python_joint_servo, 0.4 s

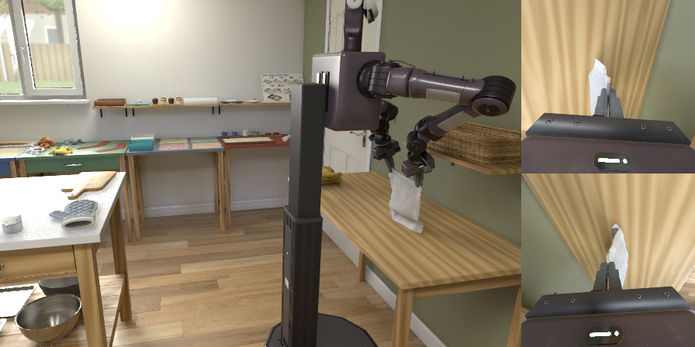R joints 83 50 -125 133 -29 -43 -118, 342 -77 229, 37 32 -87, -93 14 -34, 2. L joints 76 43 -108 131 -72 -48 83, 348 134 232, 37 -1 -93, 93 -2 37, 3. Torso joints 933. Base. Camera -589 -1359 676, 21 94 -27, 98 -22 0
right.servo_j([1.450, 0.871, -2.177, 2.317, -0.503, -0.746, -2.063])
right.gripper.move(0.002)
left.servo_j([1.320, 0.756, -1.888, 2.283, -1.255, -0.837, 1.443])
left.gripper.move(0.003)
torso.move(0.933)
base.move(0.000, 0.000, 0.000)

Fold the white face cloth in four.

right.servo_j([1.294, 0.908, -2.186, 2.349, -0.406, -0.821, -2.205])
right.gripper.move(0.000)
left.servo_j([1.250, 0.742, -1.974, 2.323, -1.220, -0.914, 1.490])
left.gripper.move(0.000)
